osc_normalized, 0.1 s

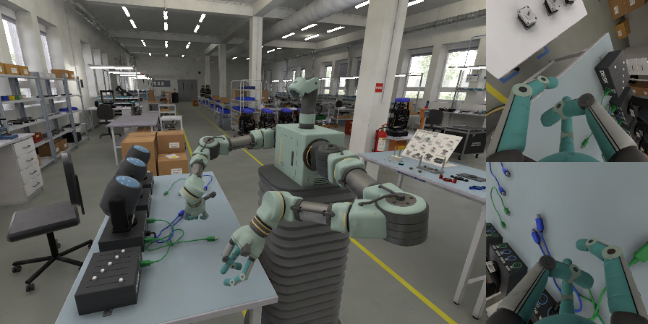R 486 -116 937, -11 -64 -76, 15 75 -65, 36, tips 0 29 102, 21 13 147, -21 13 147. L 465 378 1018, 64 0 -77, 77 0 64, 35, tips 0 -28 102, 21 -12 147, -21 -13 147. Base. Camera 573 932 1505, -27 -92 -29, -96 28 1

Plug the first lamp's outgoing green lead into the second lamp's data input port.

[-0.016, 0.039, -0.006, 0.005, -0.005, -0.182, 0.50, 0.000, 0.000, 0.000, 0.000, 0.000, 0.000, 0.000, 0.000, 0.000, 0.000, 0.000, 0.000, 0.000, 0.000, 0.000, 0.50, 0.000, 0.000, 0.000, 0.000, 0.000, 0.000, 0.000, 0.000, 0.000, 0.000, 0.000, 0.000]
